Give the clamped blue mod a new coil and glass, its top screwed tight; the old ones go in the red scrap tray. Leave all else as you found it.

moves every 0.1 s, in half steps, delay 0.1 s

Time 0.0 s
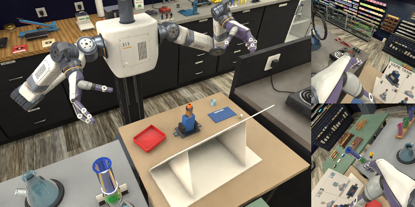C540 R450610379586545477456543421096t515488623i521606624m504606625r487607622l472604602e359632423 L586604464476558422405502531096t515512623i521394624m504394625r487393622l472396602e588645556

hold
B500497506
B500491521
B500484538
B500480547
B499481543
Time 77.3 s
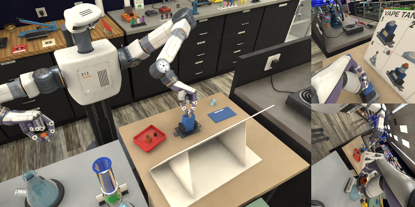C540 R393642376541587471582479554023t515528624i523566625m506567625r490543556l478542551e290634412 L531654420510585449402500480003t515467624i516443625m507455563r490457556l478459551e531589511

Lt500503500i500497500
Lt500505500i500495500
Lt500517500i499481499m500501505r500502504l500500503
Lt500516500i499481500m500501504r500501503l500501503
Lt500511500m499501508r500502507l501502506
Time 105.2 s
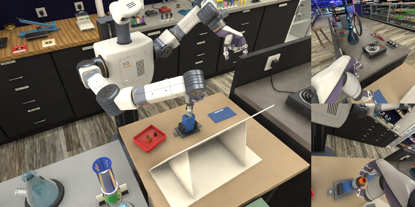C540 R531649419499600500525500597036t514522624i524572625m506572625r490540566l479540559e453626405 L585613463513587452403500474048t516496624i515411625m506457574r490460566l479461560e567584561

hold
Rt501504500i500496500m500495500
R498500501
R497500500500502500500m500495500
R499502498500506500500t500503500i500496500m500495500
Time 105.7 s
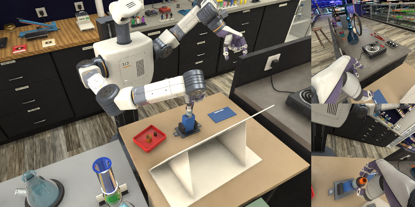C540 R530649419499600500525501597030t515524624i524569625m506569625r490540566l479540559e453626405 L585613463513587452403500474048t516496624i515411625m506457574r490460566l479461560e567584561

R500502500500518500500t500498500
R500500500499536498500i500497500m499500500
R499500498499568498500t500503500i500501500m500499499
R499500498499596498500t501510498i499498499m500496498r500500498l500500499e414494461
R497500500500608497500t501516497i499495499m500493498r500500497l500500497
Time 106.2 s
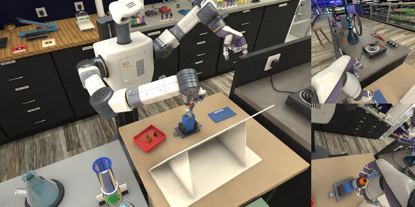C540 R530649419499600499550502587027t515524624i524566625m506566625r490540566l479540559e446627401 L585613463513587452403500474048t516496624i515411625m506457574r490460566l479461560e567584561

R498498501500608497500i499494498m500492497e421460479
R500498503500604497500t502513497i499493498m499491497r500500497
R500500503500602497500r500500497l501501498
R500498503500600500500l501501498
R501498502500600500500r500500497l501501498e508432522
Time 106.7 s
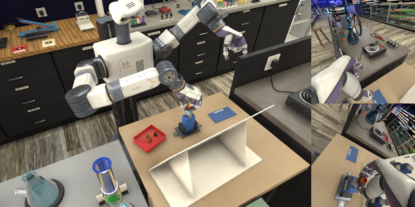C540 R530649419499600499600501509023t514527624i523566625m506565625r490540562l479540556e428617397 L585613463513587452403500474048t516496624i515411625m506457574r490460566l479461560e567584561

R501500502499606498500l500500498
R500500503499610498500r500501497l500500498
R501500502497614500500e567440551
R501500502498614501500r500501498l500501498
R501498502498614501500
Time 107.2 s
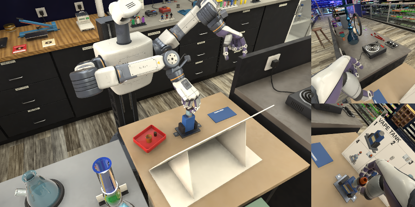C540 R530650419500600501565501424023t515527624i523566625m505565625r490541558l479541553e437601405 L585613463513587452403500474048t516496624i515411625m506457574r490460566l479461560e567584561

R501498502498614501500r500501498e590478563
R501500502497614503500
R501500502497616503500
R501498502498594501500r499501499e567514551
R500498500498550501500
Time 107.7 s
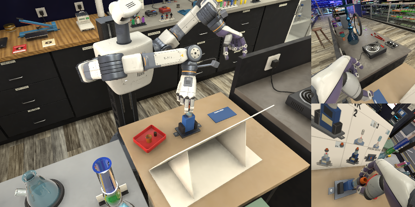C540 R530649419500600500470500405023t515527624i523566625m505565625r490542556l478542551e459598419 L585613463513587452403500474048t516496624i515411625m506457574r490460566l479461560e567584561

R500498500498516501500
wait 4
R500498500
hold
Rt501513497r500501500
hold
hold
Rt500507498i500497499m500496498
R500498500500498500500t500501500i500499500m500499500r500499500
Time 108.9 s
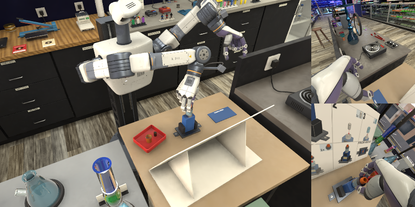C540 R530649419499600500449499414023t515527624i523566625m505565625r490543556l478542551e463599423 L585613463513587452403500474048t516496624i515411625m506457574r490460566l479461560e567584561

Rt500498500i500502500m500502500
R500498500500494500500t500496500i500504500m500504500
R500498500500478500500t500496500i500504500m500504500
R500500500500458500500m500503500
R500500500500428500500m500503500r500499502l500499501
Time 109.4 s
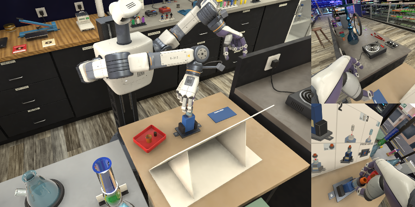C540 R530649419499600499460499409031t515523624i524570625m505569625r490542556l478542551e462598422 L585613463513587452403500474048t516496624i515411625m506457574r490460566l479461560e567584561

R499500498500404500500i500501500m501503500r500498506l501498505e430488452
R497500500500390500500i500502500r500500505l500499504
R498500501500388500500r500499504l500499503
R500500500503388500500i500501501r500500502l500500502e414526441
R500500500503388500500r500500502
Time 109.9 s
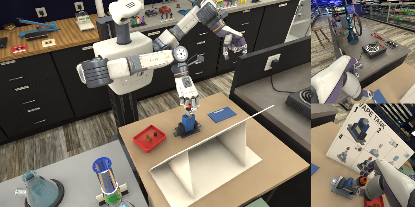C540 R530649419499600499546499411035t515522624i524572625m506572625r490541562l478540555e444598410 L585613463513587452403500474048t516496624i515411625m506457574r490460566l479461560e567584561

R500500500502390499500r500500502
R499502498502392499500r500500502l500500502
R499502498502396499500r500500502e463560468
R502500499503396500500r500500502
R503500500503398500500l501500501e510572484
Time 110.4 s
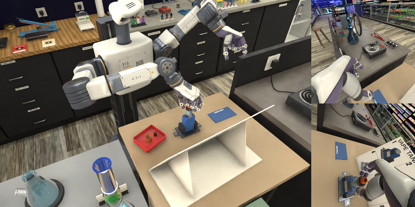C540 R530649419499600499599501488035t515522624i524572626m506572625r490541565l478540558e428611398 L585613463513587452403500474048t516496624i515411625m506457574r490460566l479461560e567584561

R502502499503398500500e534584491
R500502497500396500500
R502502499500392500500l500499501
R501502502501388502500e585510531
R501500502501388502500
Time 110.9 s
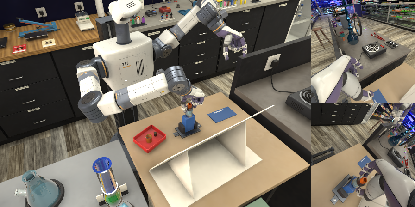C540 R530649419500600499568501574035t515522624i524572626m506572625r490541566l479539559e438627398 L585613463513587452403500474048t516496624i515411625m506457574r490460566l479461560e567584561

R501498502500410500500
R500500503500454500500
hold
hold
hold
